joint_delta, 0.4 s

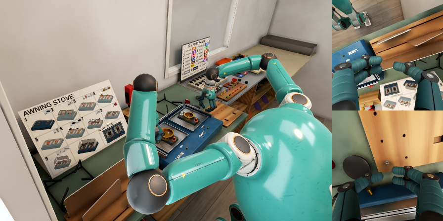R joints 130 69 -101 104 -76 73 60, 524 -191 47, 1 0 -100, -100 4 -1, 16, tips 0 -17 130, 12 16 131, -12 16 131. L joints 144 120 -83 125 -62 110 115, 331 391 224, 0 0 -100, 25 97 0, 20, tips 0 19 129, 12 -18 131, -12 -18 131. Torso joints 347. Base. Camera -137 725 752, 62 -56 -55, -64 -76 5

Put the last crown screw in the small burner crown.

R487504492497490488541501i500500500m500500500 L500500500500500500500501t500500500i500500500m500500500 B500500500
